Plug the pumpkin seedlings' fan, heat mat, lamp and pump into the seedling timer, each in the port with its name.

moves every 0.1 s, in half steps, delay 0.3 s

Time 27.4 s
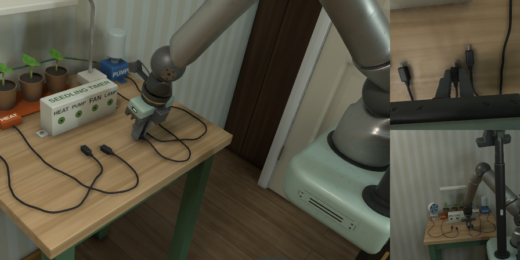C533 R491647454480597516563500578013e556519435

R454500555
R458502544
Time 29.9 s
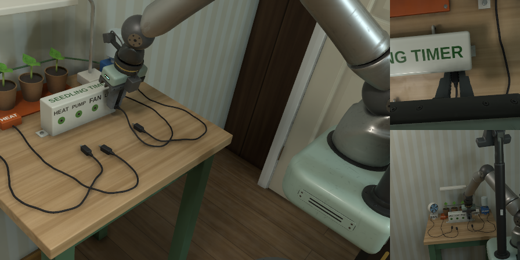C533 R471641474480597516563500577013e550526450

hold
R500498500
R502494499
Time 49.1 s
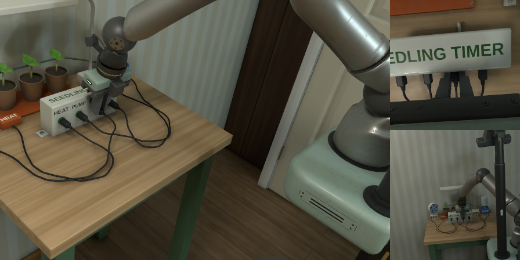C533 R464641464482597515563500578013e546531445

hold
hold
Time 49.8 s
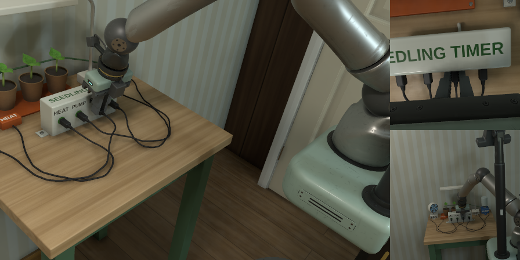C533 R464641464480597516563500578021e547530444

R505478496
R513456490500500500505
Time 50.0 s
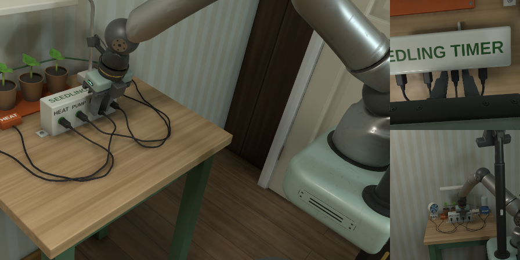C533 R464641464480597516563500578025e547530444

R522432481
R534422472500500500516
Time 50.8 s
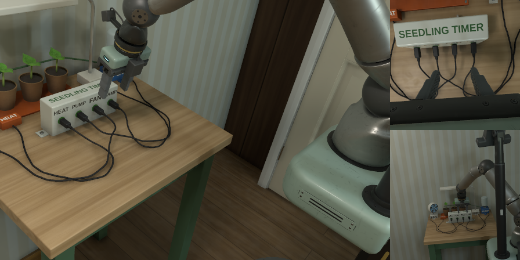C533 R474620456479597516563501578056e562514439

R505496498
hold
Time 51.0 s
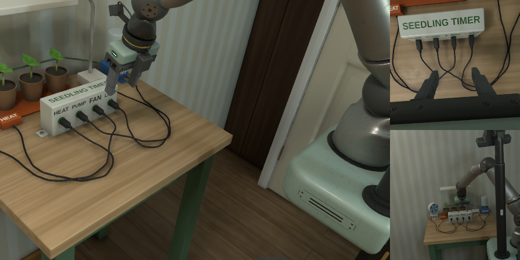C533 R478615453479596517563500578059e566510437

hold
hold
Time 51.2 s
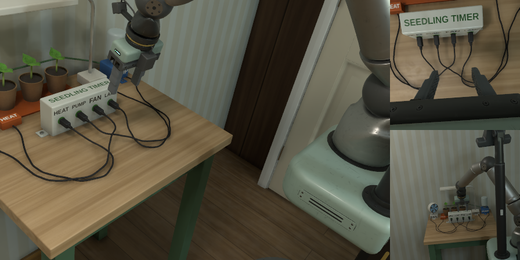C533 R479614452480597517563500577059e567509437

hold
hold
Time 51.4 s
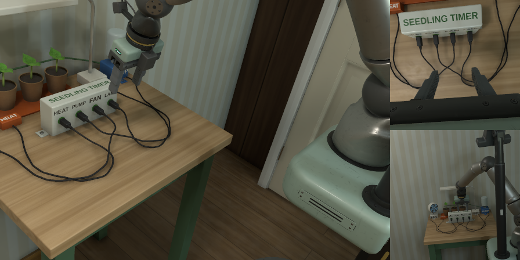C533 R480614452480597516564500577059e568509437

hold
hold
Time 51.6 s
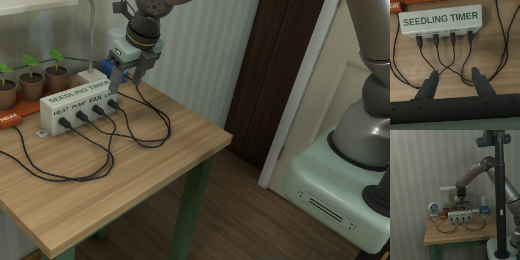C533 R480614452480597516564500577059e568509437

hold
hold
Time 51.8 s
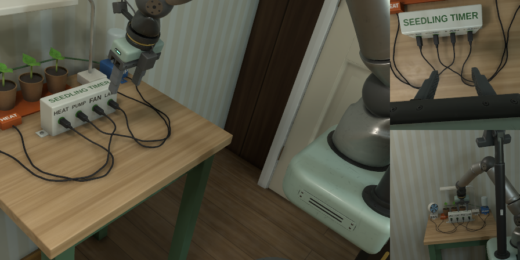C533 R480614452480597516564500577059e567509437

hold
hold
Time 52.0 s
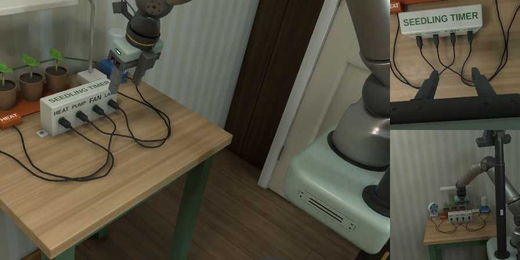C533 R480614452480597516564500577059e567509437

done
